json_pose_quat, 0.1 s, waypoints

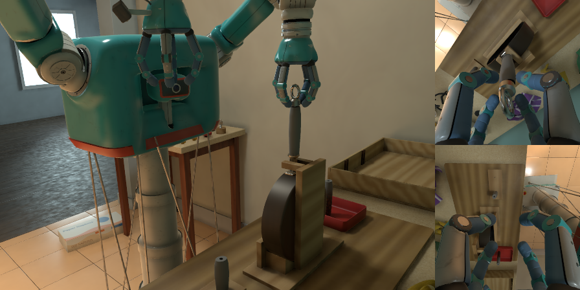R 370 -239 450, -1 0 -100, -67 75 0, 45, tips 0 -29 123, 29 0 123, 0 29 123, -29 0 123. L 476 10 384, 0 0 -100, 10 99 0, 35, tips 0 24 123, 24 0 123, 0 -24 123, -24 0 123. Base. Camera 836 -669 500, -63 73 -26, 77 64 -4
{"right": {"position": [0.370, -0.239, 0.450], "rotation": [0.004, 0.357, -0.934, -0.001], "gripper": 0.045, "thumb": [0.000, -0.029, 0.123], "index": [0.029, 0.000, 0.123], "middle": [0.000, 0.029, 0.123], "ring": [-0.029, 0.000, 0.123]}, "left": {"position": [0.476, 0.010, 0.384], "rotation": [0.001, 0.052, 0.999, 0.000], "gripper": 0.035, "thumb": [0.000, 0.024, 0.123], "index": [0.024, 0.000, 0.123], "middle": [0.000, -0.024, 0.123], "ring": [-0.024, 0.000, 0.123]}, "base": [0.000, 0.000, 0.000]}

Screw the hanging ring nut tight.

{"right": {"rotation": [0.002, 0.352, -0.936, -0.002], "gripper": 0.044, "index": [0.028, 0.000, 0.123], "ring": [-0.028, 0.000, 0.123]}, "left": {"rotation": [0.002, 0.054, 0.999, -0.001], "gripper": 0.033, "thumb": [0.000, 0.022, 0.123], "index": [0.021, 0.000, 0.123], "middle": [0.000, -0.021, 0.123], "ring": [-0.021, 0.000, 0.123]}}
